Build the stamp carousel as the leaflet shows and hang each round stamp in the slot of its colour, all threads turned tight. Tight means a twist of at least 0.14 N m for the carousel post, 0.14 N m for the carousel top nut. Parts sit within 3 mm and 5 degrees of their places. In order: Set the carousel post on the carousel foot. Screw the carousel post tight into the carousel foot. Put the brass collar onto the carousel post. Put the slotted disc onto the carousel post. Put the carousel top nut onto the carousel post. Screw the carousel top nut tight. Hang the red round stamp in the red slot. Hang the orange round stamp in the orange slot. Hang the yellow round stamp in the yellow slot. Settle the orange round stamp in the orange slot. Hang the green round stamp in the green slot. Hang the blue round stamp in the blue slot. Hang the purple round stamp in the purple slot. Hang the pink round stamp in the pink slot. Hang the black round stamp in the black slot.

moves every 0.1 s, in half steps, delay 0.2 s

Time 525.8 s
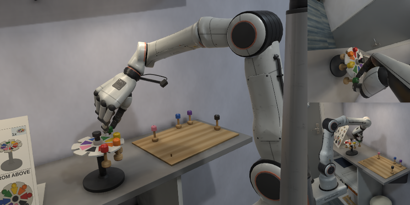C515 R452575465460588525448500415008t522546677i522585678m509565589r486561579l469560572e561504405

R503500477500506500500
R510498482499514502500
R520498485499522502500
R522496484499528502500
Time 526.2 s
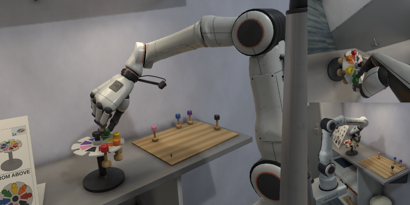C515 R453576460462589527443500418008t521546677i522585678m509565589r486561579l469560572e564503401

R521496481500528500500
R516498483500522500500
R513498486499516502500
R508498492499508502500
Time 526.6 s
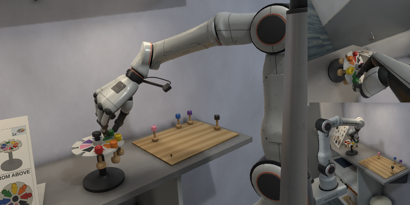C515 R457576457468588534428500431008t521545677i522585678m509564589r486561579l469560572e573503393

hold
hold
R504498491500510500500
R510498482500520500500
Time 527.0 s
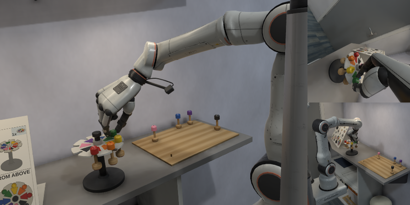C515 R458576457469588535425500434008t521546677i522585678m509564589r486561579l469560572e575503391

R513496475500524500500
R512496473500528500500
R509498469500530500500
R507498468499532502500
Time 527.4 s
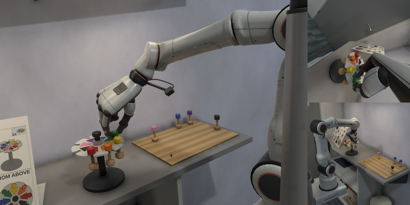C515 R460576454475588539416501446008t521545677i522584678m509564589r486561579l469560572e582503385

R505498469499532502500
R503498469500530500500
R498498469502530501500
R497498472501528503500
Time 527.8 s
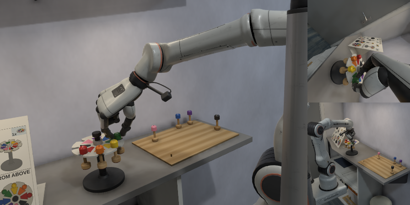C515 R463576447487589544404501471008t521545677i522584678m509564589r486561579l469560572e590505383

R495498481501520503500
R496502489501512503500
R496502494
hold
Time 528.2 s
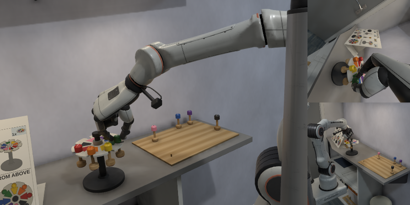C515 R463576442494588546401500486008t522545677i522584678m509564589r486561579l469560572e594506384

R499500502500500500500
R499500502
hold
Rt502517495i502487496
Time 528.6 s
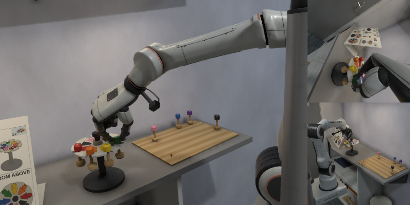C515 R463577442494588546401500487008t522545677i522584678m509564589r486561579l469560572e594506385

R499500502500498500500t501506499i501495499
Rt500499500i500501500
R499500502500498500500t500499500i500501500
R499498502500496500500t500499500i499502500
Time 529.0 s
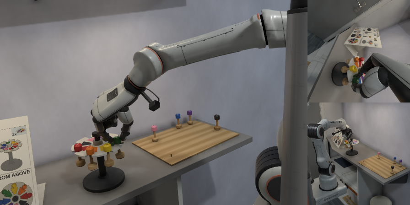C515 R463577442494588546401500486010t521543677i522585678m509564589r486561579l469560572e594506385

R502498501499496502500t500499500i499502500
R504498502499496502500t500496500i499506500m500499502r500499502l500499502
R505484504t500494499i499508500m500501505
R506470511t500496499m500499507r500497508l501497507
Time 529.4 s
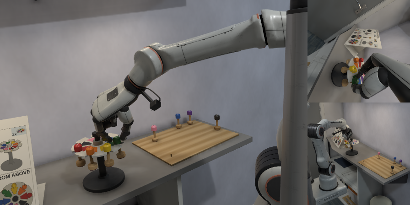C515 R463576442492588546401500483014t521541677i522588678m509564589r486561580l469559572e594506384

R517470527t500499500m499498511r500498506l502496506
R529478548500498500500t500501500l501498507
R542492569501496498500m499501505r500500503l501499505
R548504584501496498500m500500503r500500503l500501504
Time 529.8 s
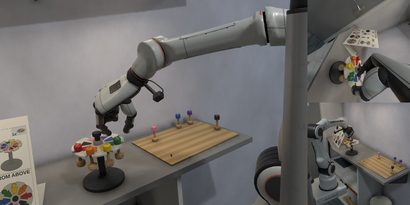C515 R467570450491588546402500482020t521538677i521595678m509562601r486558587l469555581e594506381

R552512590502498501500m500500503r500500503l501500503
R555514594502498501500r500500503
R556512592503498499500m500500502r500500503
R554512591503498497500
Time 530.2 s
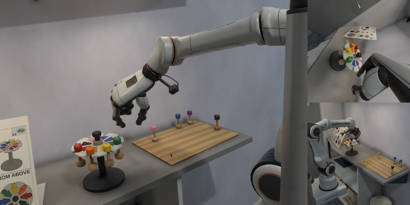C515 R477572467489588546402499479019t521538677i521595678m509562604r486558591l470555584e588505377

R554514591503496497500r500499502
R554514591i501499500m499500501
R554514591501498498500
R552514590501498498500
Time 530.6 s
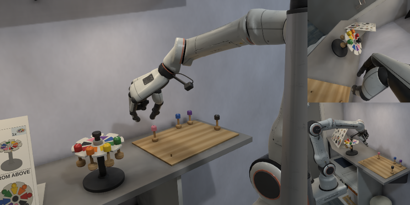C515 R488575487488588547403499477019t521538677i521595678m509561605r486557594l470555585e579504382

R554514591503498499500
R554514591503498499500
R553512589503498499500
R554512591503498497500
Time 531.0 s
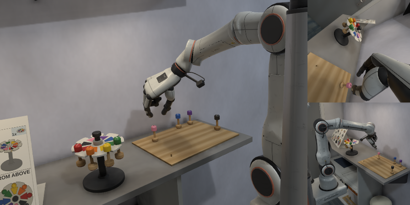C515 R500578507486587547403499474019t521538677i522595679m508561605r486557594l470555585e572503394

R553514589503498499500
R553514589503498499500
R553512589503498499500
R552512586503498499500
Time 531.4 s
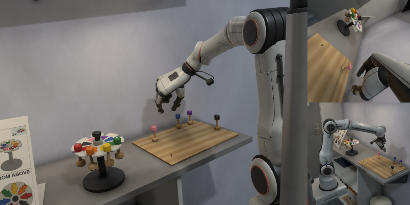C515 R511581527485587547404499472019t521538677i522595679m508561605r486557594l470555585e569505411

R544514574503498499500
R537516560
R524516539503500499500
R512516518
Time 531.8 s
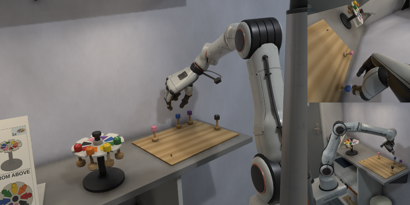C515 R521584544484587547405499470019t521538677i522595679m508561605r486557594l470555585e570510427

R503510503m499500500
R501502498
hold
Ri501500500
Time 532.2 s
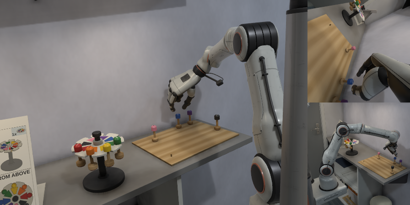C515 R523587547485586548405500470019t521538677i523595679m508561605r486557594l470555585e570511430

Rm499500500
hold
hold
R499496497i501500500m499500500
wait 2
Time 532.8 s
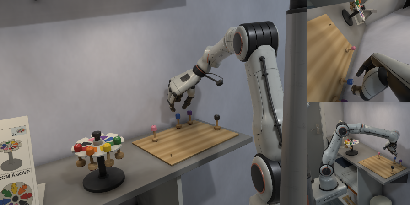C515 R522587547485586548405500470019t521538677i524594679m507561605r486557594l470555585e570511430

Rm499500500
Ri500501500
R500504500
R499514506i500501500
R497526512i501500500m499500500
R495536511
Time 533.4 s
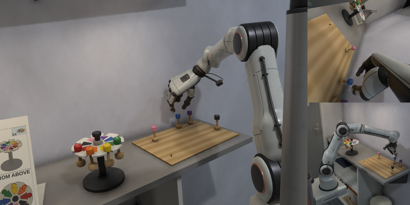C515 R522588548485586548405500470019t521538677i526595679m506561605r486557594l470555585e570511431

R497536507
R499526502
R500514500m499500500
R501504498
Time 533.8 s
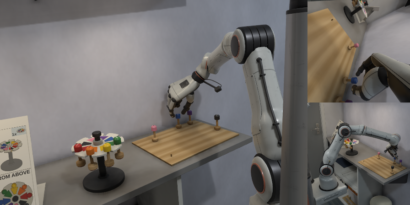C515 R521596550485586548405500470019t521538677i527594679m505561605r486557594l470555585e569513434

hold
hold
Rt500503500i499499499
Rt500505500i499497499
Rt500505500i500498500
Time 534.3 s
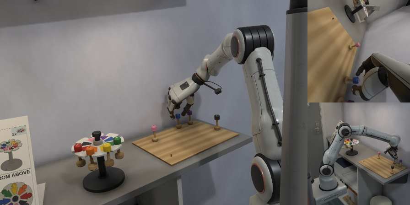C515 R521596550485586548405500470017t521539677i527593678m504561605r486557594l470555585e569513434

Rt500505500m499500500
Rt500504500
Rt500504500i500498500m499501500
Rt500504500i500498500m499501500
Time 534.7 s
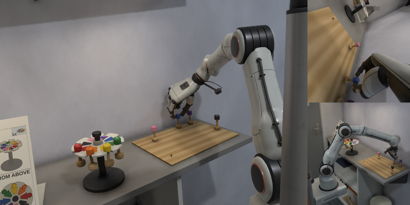C515 R521596550485586548405500470011t521545677i527592678m504561605r486557594l470555585e569513434

Rt500504500i501498500m498501500
Rt500504500i501498500
Rt500501500i499497499m500500501
Rt500503499i497499499m502500500r500500499
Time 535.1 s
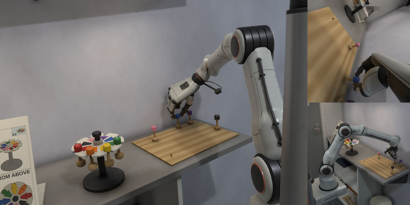C515 R522596550485586548405500470007t521549677i529591679m502562605r486557594l470555585e569513434

Rt501508497i497493497m503500497r500501496l500501497
Rt501514495i498488496m503499495r500500496l501500496
Ri499487496m502500495r500500496l501501496
R501496498m502500495r500500496l501501496
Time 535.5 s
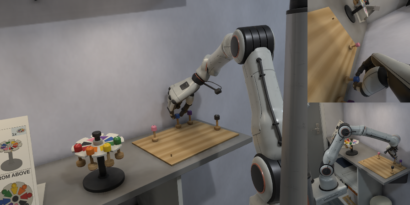C515 R521596550485586548405500470004t521551676i526591678m506561602r486557591l470556582e569513434

R501480498t502511497m501500496r500500496
R498462495i499488497m501500496r500501496l500501497
R494442484500496500500m501500496r500501496l500501497
R487434470500494500500m501500496r500501496l500501497
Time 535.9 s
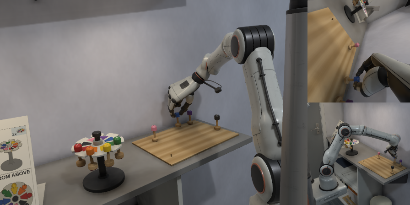C515 R521591549484586548405500469004t520551676i524591678m508561595r486558585l470557577e569512433

R474436449498490499500m501500496r499501496l500501497
R461446429498486499500
R455464417498484499500t501512496i500488496m501502498r499502498l500501498
R452476409498482499500
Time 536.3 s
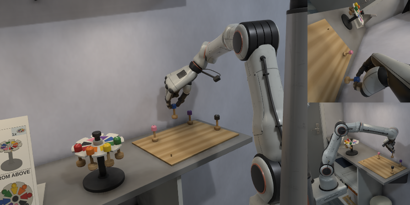C515 R514578537480586547408500461004t520551676i523591678m509561591r486559581l469559574e569508425

R451488409496480498500m500502498r500502498
R449494406496480498500
R451498409496480500500
R451496407496480500500t500512497i502487497
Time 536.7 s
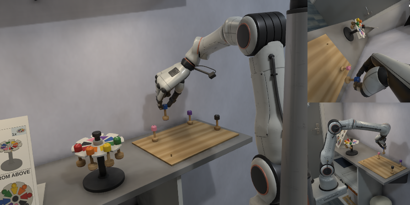C515 R503576516475587543414501448005t520551676i522590677m509564589r486560580l469559573e568505412

R451498407496480500500
R449498406496480500500
R451498409496480498500
R451496409496480498500
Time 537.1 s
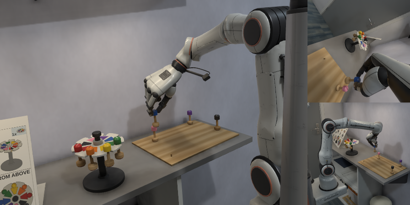C515 R491576496470587538423501436005t518551676i522590678m509564589r486560579l469559573e569503402

R451496409496482500500
R449498406496482500500
R448498410497480501500
R449498417497482501500t501512496
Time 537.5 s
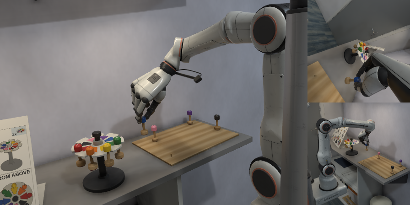C515 R482575478467588534431502428005t518551676i522590678m509564589r486560579l469559573e571503394

R452498431496488500500
R454498445497492503500
R463498464
R475500478
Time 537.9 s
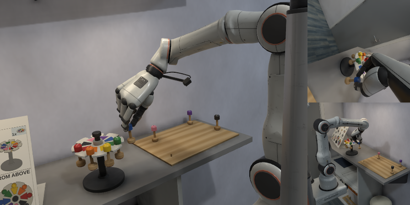C515 R471575462464588530438501422005t517551676i522590678m509564589r486560579l469559573e573503392

R488500488
Rt501511496i502487496
hold
hold
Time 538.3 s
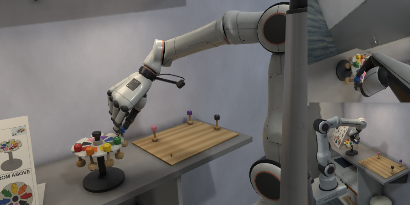C515 R467575459463588529438500421005t517551676i523590678m509564589r486560579l469559573e573503392

hold
hold
R504500502
R503500503
